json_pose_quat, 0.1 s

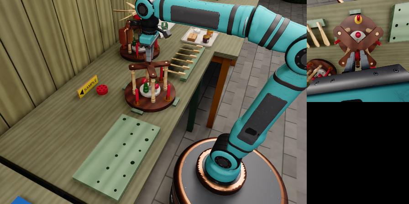R 500 75 220, 0 0 -100, -39 92 0, 15. Camera -76 694 742, 49 -54 -68, -75 -67 0
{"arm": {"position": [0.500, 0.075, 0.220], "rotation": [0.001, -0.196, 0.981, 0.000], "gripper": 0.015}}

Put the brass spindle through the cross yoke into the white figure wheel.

{"arm": {"position": [0.500, 0.075, 0.209], "rotation": [-0.001, -0.196, 0.981, 0.001], "gripper": 0.006}}
